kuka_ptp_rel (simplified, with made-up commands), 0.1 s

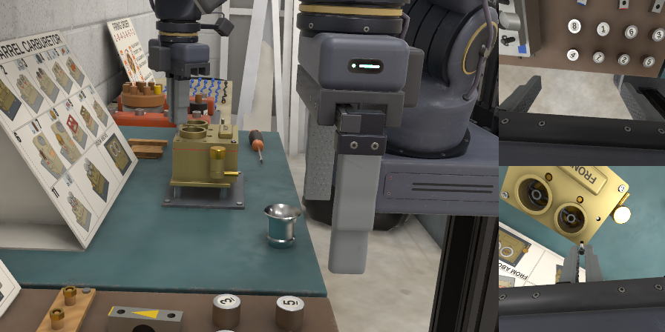R joints -10 53 34 97 -50 62 -149, 418 33 931, 0 -1 -100, -63 78 0, 8. L joints 39 14 -23 93 -5 57 -59, 260 587 988, 0 0 -100, 0 -100 0, 110. Torso joints 543. Base. Camera 331 936 1128, -4 -95 -30, -100 3 5

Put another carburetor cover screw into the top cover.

R: PTP_REL {A1 0.01, A2 0.15, A3 -0.11, A4 -0.01, A5 -0.11, A6 -0.15, A7 0.02}
R: GRIP(0.4)
